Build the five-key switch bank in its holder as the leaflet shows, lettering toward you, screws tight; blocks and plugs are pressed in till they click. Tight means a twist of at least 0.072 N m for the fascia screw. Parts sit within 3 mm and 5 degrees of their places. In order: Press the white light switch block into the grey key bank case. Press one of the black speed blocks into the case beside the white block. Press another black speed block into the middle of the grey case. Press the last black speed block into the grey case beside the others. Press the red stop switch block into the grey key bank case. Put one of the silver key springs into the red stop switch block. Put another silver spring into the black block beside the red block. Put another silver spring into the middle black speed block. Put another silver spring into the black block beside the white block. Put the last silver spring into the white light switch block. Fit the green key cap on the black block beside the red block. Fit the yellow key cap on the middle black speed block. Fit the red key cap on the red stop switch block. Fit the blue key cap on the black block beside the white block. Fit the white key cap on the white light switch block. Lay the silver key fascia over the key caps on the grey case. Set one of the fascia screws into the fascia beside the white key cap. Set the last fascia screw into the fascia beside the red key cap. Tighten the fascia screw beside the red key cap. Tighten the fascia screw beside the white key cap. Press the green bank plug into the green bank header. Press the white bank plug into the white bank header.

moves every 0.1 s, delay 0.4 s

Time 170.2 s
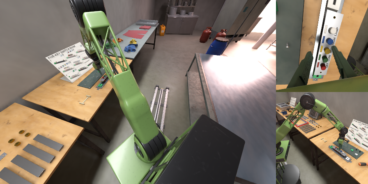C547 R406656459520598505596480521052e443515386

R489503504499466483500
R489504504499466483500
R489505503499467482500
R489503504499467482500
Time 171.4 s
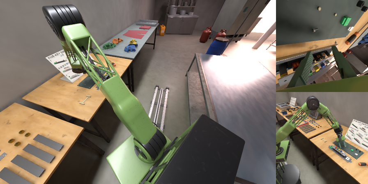C547 R391660464543570557462457582052e418526378

R487503504503470480500
R488503503503472481500
R490503503503478485500
R493502502503485491500
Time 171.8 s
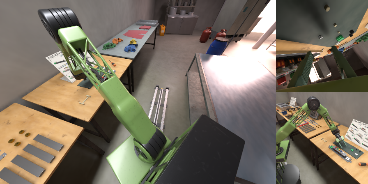C547 R386661466532558575419476553052e413528376

R496501501502492495500
R499500500501497498500
hold
hold
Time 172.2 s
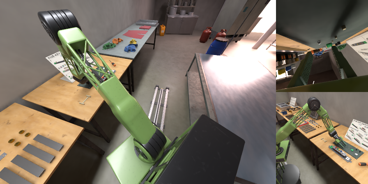C547 R381663467514548587401498517052e412530376

R500500500500500500466
hold
hold
hold
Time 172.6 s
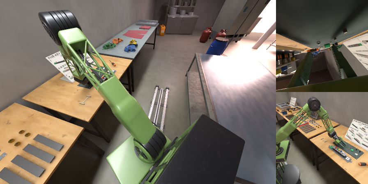C547 R380663467512547587401500514052e412530376

hold
hold
hold
R501502500
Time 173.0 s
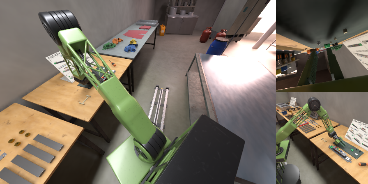C547 R380663467512547587401500514019e412530376

R501505500500501500500
R501509500500503500500
R501511500500503500500
R501510500500502500500
R501506500
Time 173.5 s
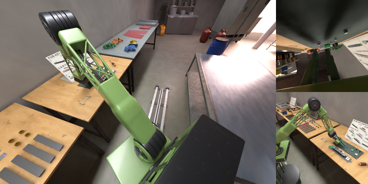C547 R381664467513547587401500514018e411531377

R500503500
R500501500
hold
hold
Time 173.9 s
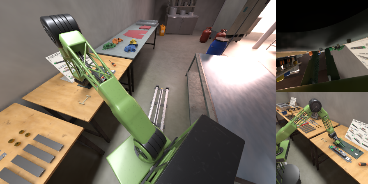C547 R381668467516547587402500518018e409534378

R500500500500500500483
hold
hold
hold
hold
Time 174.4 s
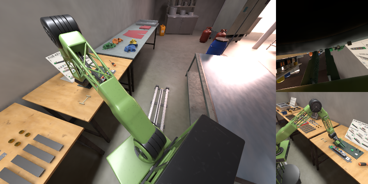C547 R381668467516547587402500518017e409534378

hold
hold
hold
hold
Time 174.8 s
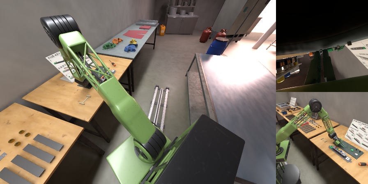C547 R381668467516547587402500518008e409534378

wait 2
R501498500499502500500
R503494501499503499500
R509490503496508495500
R515489506492513491500
R519491506488517489500
R521493506486518489500
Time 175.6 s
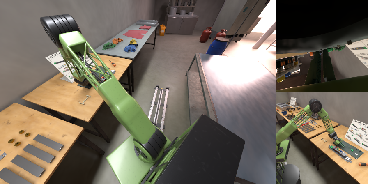C547 R381667467517548586402500519008e409534378

R521494506483517491500
R521494506479516494500
R522494506477516496500
R523495507474514500500
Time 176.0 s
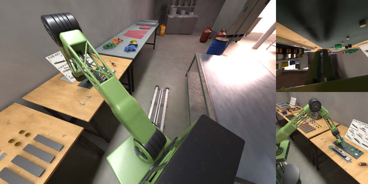C547 R389663470543556571410519539008e411533379

R523496507471512505500
R524494507470510511500
R523495507470507517500
R523494508472505523500
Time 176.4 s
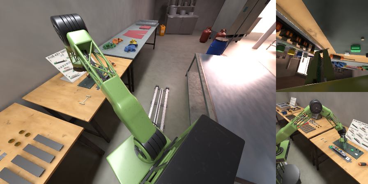C547 R397661472558569543421537548008e415534385

R522496509475502528500
R520499510480500531500
R519502509485499532500
R516503508490499528500
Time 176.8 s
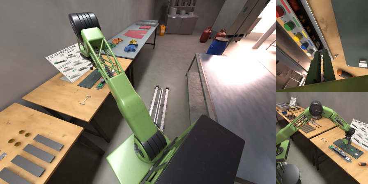C547 R408658475542591498417540539008e434533399

R511504506495499520500
R506504502498499511500
R503503500499500505500
hold
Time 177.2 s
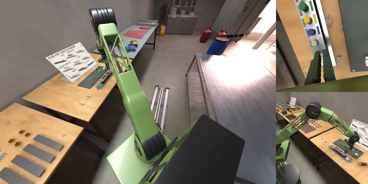C547 R414658478505597477406513532008e451531407

R500501500500500500500
R500500500
hold
R501501500501500500500
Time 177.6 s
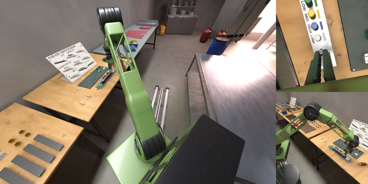C547 R417660479491596474405499531008e459530410

R501502500502500499500
R500502500
R500502500
R500503500
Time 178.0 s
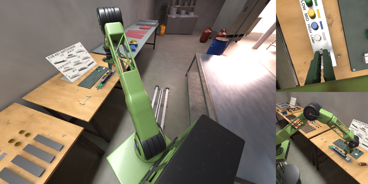C547 R417660479491596474405499531008e459530410

hold
R500502499
R500502499
R500503500
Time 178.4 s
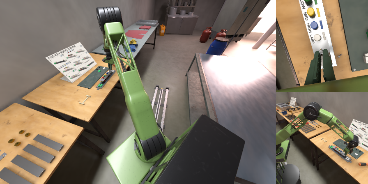C547 R417661479492597476405500531008e459530410

R500503500
R500502500
hold
hold
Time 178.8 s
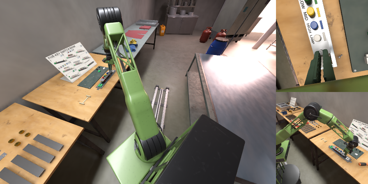C547 R417662479492597476405500531008e459530410

hold
R500500500500500500510
R500500500500500500506
hold
hold
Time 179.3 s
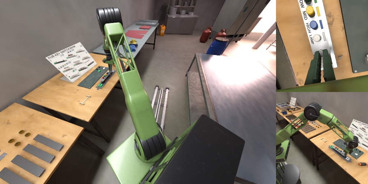C547 R417662479492597476405500531008e459531411

R500499501500501500500
R500496501501502500500
R498493503501506499500
R495491506502515498500
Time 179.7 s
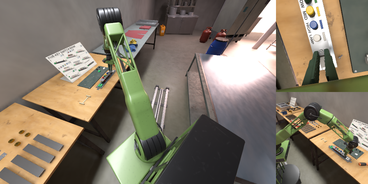C547 R417662479492597476405500531014e459530411

R492494510502523497500
R489498513503531496500
R487504515503536495500
R487509516503538496500
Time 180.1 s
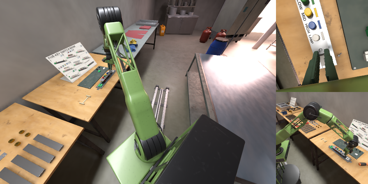C547 R416660480491597477407500537014e459530410

R488514516504537497500
R488519515503535499500
R489520513503531500500
R493516510502523500500
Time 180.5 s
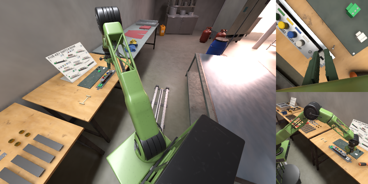C547 R411660486489598486435503576014e458529409

R496510505501514500500
hold
hold
hold
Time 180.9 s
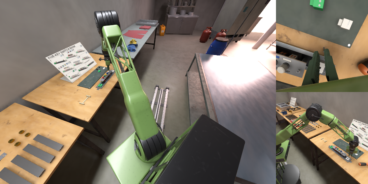C547 R407668492486599497481501598014e454534412

hold
R500501500
R500503500
R500505501
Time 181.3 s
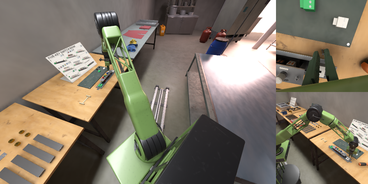C547 R406669493486599498486500599014e454535412

R500506501
R500506500
R500506500
R500506500
R500505500
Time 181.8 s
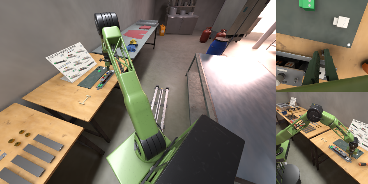C547 R406671493486599498485500599014e454536412

R500504500
R500503500
hold
hold
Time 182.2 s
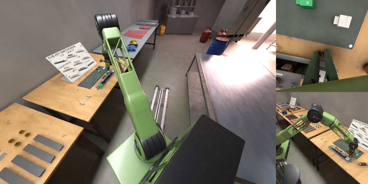C547 R406673493486599498485500599014e453537413

R500500500500500500486
hold
hold
hold
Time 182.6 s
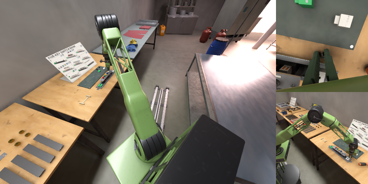C547 R406674493486599498485500599014e453538414

hold
hold
hold
hold
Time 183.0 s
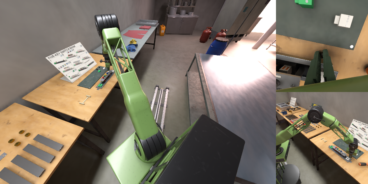C547 R406674493486599498485500599008e453538414

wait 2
R500499500
R499496499500499500500
R497490498500496500500
R492483494500491500500
R486479489500484500500
R479480483500475500500
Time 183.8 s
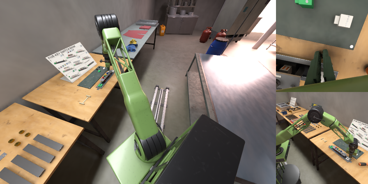C547 R406674493486599498485500599008e453538414

R474485479500469500500
R472495477500466500500
R471503477500466500500
R473510479500468500500
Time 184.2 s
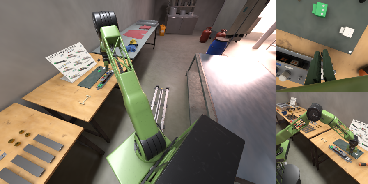C547 R402667489487599496468500595008e452534411

R477513482500472500500
R484512487500480500500
R490509492500488500500
R496508497500495500500
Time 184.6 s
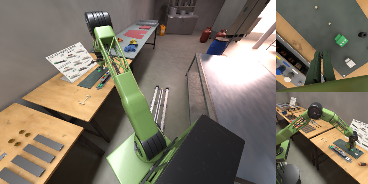C547 R390665480490599490427500568008e444534406

R499508500
R500506500
R500503500
R500502500
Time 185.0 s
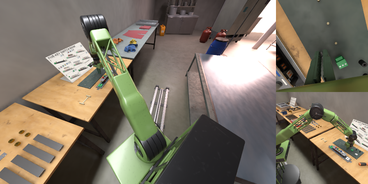C547 R384670475494599488411500546008e438537405

hold
hold
hold
R500500500500499500510
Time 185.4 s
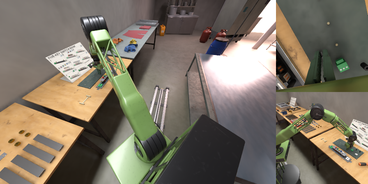C547 R384672475494599488411500546008e437538406

R500500500500499500509
hold
hold
hold
hold
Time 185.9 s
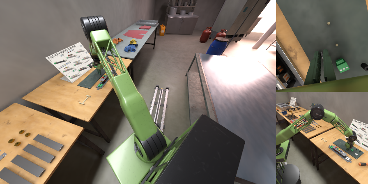C547 R384672475494599488411500545017e437539406

R500500500499500501500
R500499499496500502500
R500498499491501504500
R500497499484501508500
R499496498479500511500
R498496497476500513500
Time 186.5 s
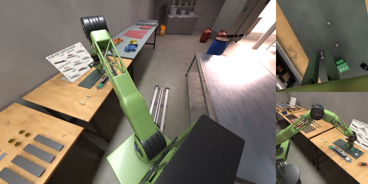C547 R384672475493599487411500546017e437539406

R498496497474500514500
R499497498474500513500
R499498499478500512500
R499498499484500509500
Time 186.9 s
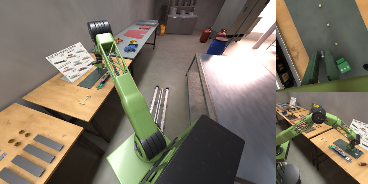C547 R383671474481591464411500546017e441545413

R500499499489500506500
hold
hold
hold
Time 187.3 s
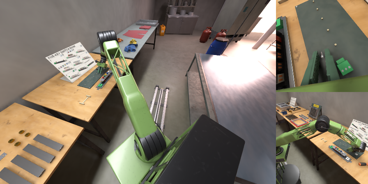C547 R383669473467570437411500546017e445560425

hold
R500501500500500500483
hold
hold
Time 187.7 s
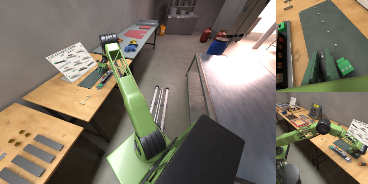C547 R383669473465564432411500546017e446565428

hold
hold
hold
hold
hold
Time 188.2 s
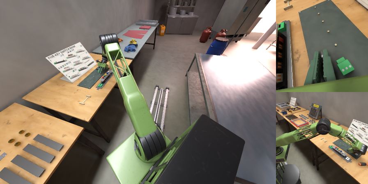C547 R383669473465564432411500546008e446566428

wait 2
R500499500
R501496499500500498500
R502493496501501494500
R505490491503502487500
R508489486506502479500
R510489482508503472500
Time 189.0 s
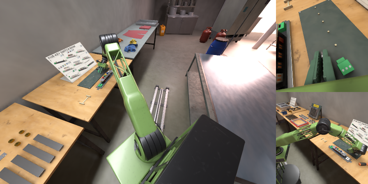C547 R383669473465565432411501546008e446565428

R512491479511505468500
R514492477514505467500
R515492476517505469500
R515493476521505471500
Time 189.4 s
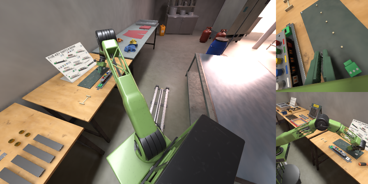C547 R385665469479575437415517550008e444558423

R516492475525505474500
R515491473528503478500
R515492473530502482500
R515493473530501488500
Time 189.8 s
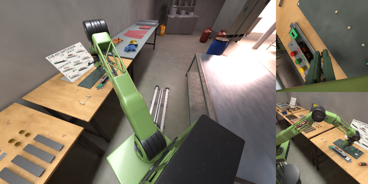C547 R392662458515590458436541565008e435539405

R514496473529499493500
R512498475526498497500
R509501479521497500500
R506503486513497501500
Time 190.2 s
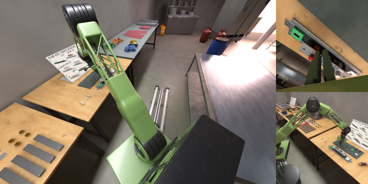C547 R399659446538592496449525582008e430522384

R503503492507498501500
R501503497
hold
hold
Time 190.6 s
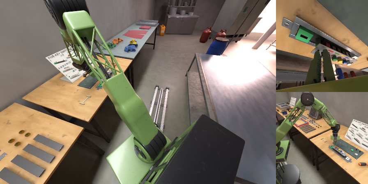C547 R403659438539589524446501584008e429513372

hold
R501501500
R501502501499500499500
R501502501
R500502500500500499500
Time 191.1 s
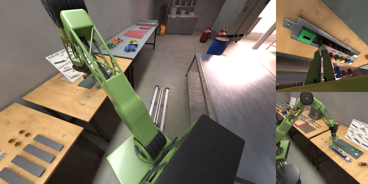C547 R403659437539588527445498584008e429512370

R500502500
R500503500
hold
hold
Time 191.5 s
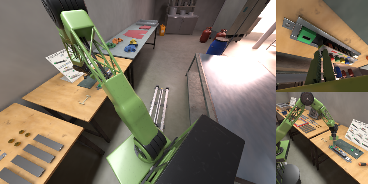C547 R404660437539588527446499584008e428512370

R500500500500500500510
R500500500500500500506
hold
hold
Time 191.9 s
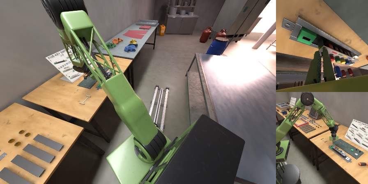C547 R404661437540588527445499584008e428513371

hold
R500501500499500502500
R500501500497500504500
R501501499494500508500
R500501499492500512500
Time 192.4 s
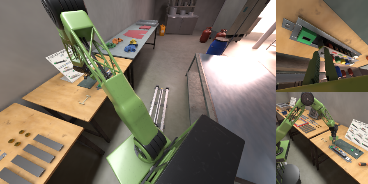C547 R404661437540588527445499584014e428513371

R500501500491500514500
R499502500490500514500
R499502500490500515500
R499502500490500515500
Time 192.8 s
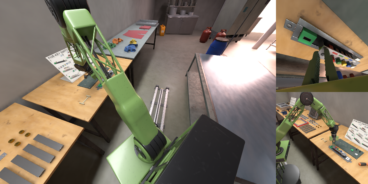C547 R404661437532592522446499584014e431512372

R499502500491500513500
R499502500493500510500
R499500500496500506500
hold
